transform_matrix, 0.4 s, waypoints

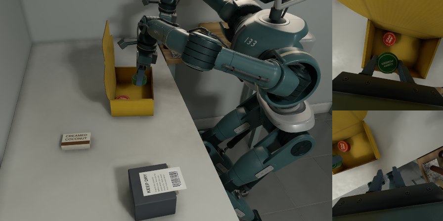R 388 -213 185, 17 -3 -99, -15 -99 1, 28. L 484 -23 121, 21 -2 -98, -5 -100 1, 54. Base. Camera 508 917 718, -11 -77 -62, -99 11 3
right matrix: 0.974 -0.151 0.169 0.388 -0.147 -0.989 -0.032 -0.213 0.171 0.006 -0.985 0.185; gripper: 0.028
left matrix: 0.977 -0.053 0.208 0.484 -0.051 -0.999 -0.016 -0.023 0.208 0.005 -0.978 0.121; gripper: 0.054
base: 0.000 0.000 0.000

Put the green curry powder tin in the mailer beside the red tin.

left matrix: 0.977 -0.053 0.208 0.482 -0.051 -0.999 -0.016 -0.023 0.209 0.005 -0.978 0.062; gripper: 0.049
